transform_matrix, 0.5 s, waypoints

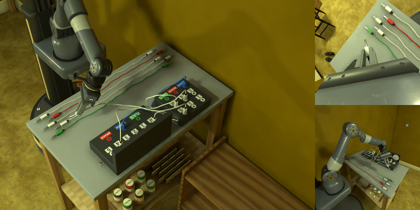R 526 -246 931, -12 -50 -86, -86 49 -16, 13. Base. Camera 1470 -730 2144, -47 46 -75, 68 73 2
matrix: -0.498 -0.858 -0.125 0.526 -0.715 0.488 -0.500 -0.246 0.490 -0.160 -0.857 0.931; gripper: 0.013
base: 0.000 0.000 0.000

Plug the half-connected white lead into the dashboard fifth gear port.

matrix: -0.737 -0.672 0.079 0.583 -0.670 0.710 -0.215 -0.244 0.089 -0.211 -0.973 0.971; gripper: 0.001
